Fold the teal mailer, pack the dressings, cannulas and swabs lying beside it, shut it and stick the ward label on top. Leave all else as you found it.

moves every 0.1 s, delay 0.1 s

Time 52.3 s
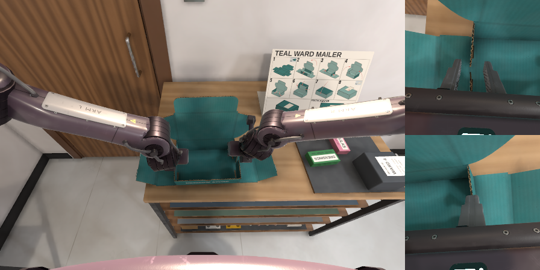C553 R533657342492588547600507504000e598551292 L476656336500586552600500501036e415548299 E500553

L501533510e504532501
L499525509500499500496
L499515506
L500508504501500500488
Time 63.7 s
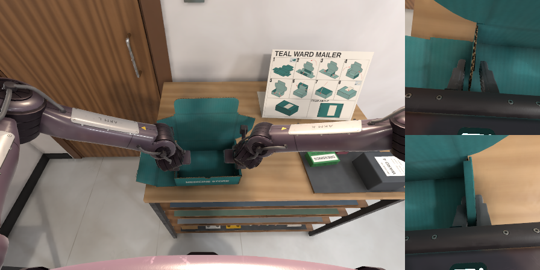C553 R533670344498588548600500504009e596566293 L475667342498586550600500504022e417559300 E500553

L477467498493505489478
L465483501490507485500
L457496502488509481500e441504451
L454505501489509479500e451515452
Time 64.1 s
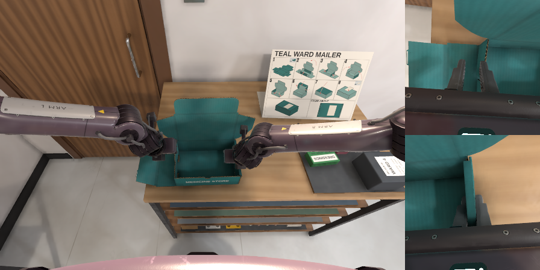C553 R533670344498587548600500504009e596566293 L466653341514590542599486498022e397549289 E500553

L453512499491507480500e467519458
L455516498494506481500
L457518498497506482500
L465525498499505483500
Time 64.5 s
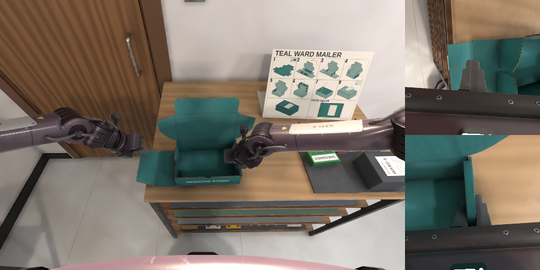C553 R533669344498588548600500504009e597565293 L446657342545585526589456491000e381556270 E500553

L476530498500504484500
L489520499500503491500
hold
L502499499
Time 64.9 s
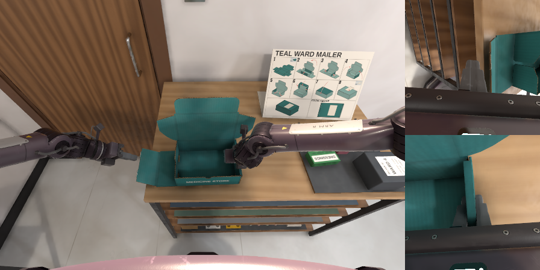C553 R534669344498588548600500504009e597565293 L434668341564574522577438486000e381563268 E500553

L502499498500499500500
hold
L501501499
L506504497
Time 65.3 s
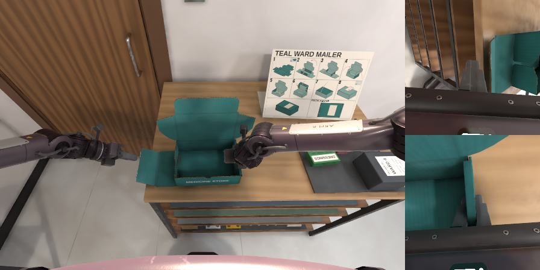C553 R533669344498588548600500504009e596565293 L434668341564574522577438486000e381563268 E500553

L513508495500500499500
L519506497500501495500
L522500499500502492500
L520492500
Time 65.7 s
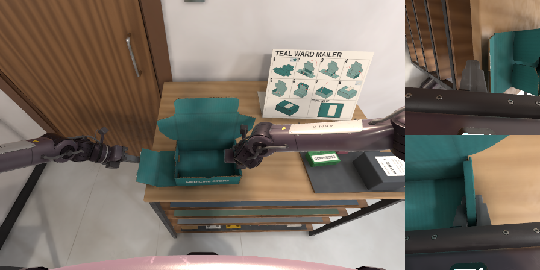C553 R533669344498588548600500504009e597565293 L439670340566572522575435486000e382566269 E500553

L518486500501500498500
L517482500
L517482499502500501510
L519482500503499505509
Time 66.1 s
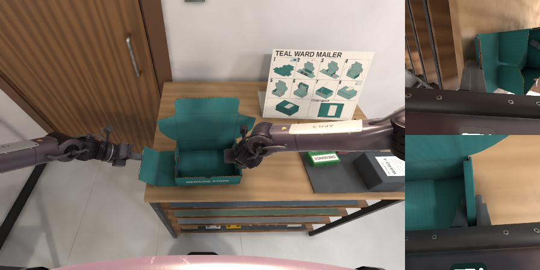C553 R534669344499588548600500504009e597565293 L447665340570568522571432485000e382565269 E500553

L518483501504498509524
L517483502505497510500
L516484502506496511531e501489504
L516485502506496511500
